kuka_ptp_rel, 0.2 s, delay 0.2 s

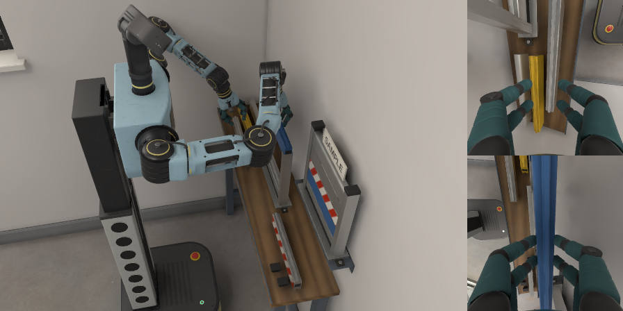R joints 85 2 -78 77 74 -96 73, 489 76 306, 16 3 -99, 99 0 16, 19, tips 19 -17 130, 19 17 131, -19 17 131, -19 -18 131. L joints 54 88 -83 131 52 -57 55, 387 327 141, 33 0 -95, -95 -1 -33, 37, tips 19 27 131, 19 -27 131, -19 -27 131, -19 27 131. Torso joints 761. Base. Camera 125 -1087 1309, 12 71 -69, 98 -19 -1

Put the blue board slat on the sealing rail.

R: PTP_REL {A1 -2.05, A2 0.21, A3 -1.86, A4 0.11, A5 -1.46, A6 2.30, A7 0.34}
R: GRIP(4.2)
L: PTP_REL {A1 -0.05, A2 -0.02, A3 -0.05, A4 -0.06, A5 -0.07, A6 0.09, A7 0.02}
L: GRIP(38.0)
